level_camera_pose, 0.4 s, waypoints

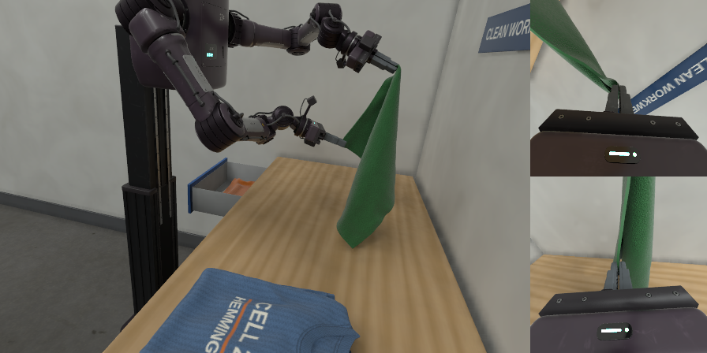R 263 252 1007, 95 31 -7, -7 -1 -100, 2. L 367 14 976, 85 39 -35, 52 -69 49, 2. Base. Camera 1372, 2 36 93, 100 -7 0
R566563502595531493493499400002 L592504494585539465552431549002 B500500500

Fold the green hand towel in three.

R564558495594534491496485401000 L593503494585540465551452571000
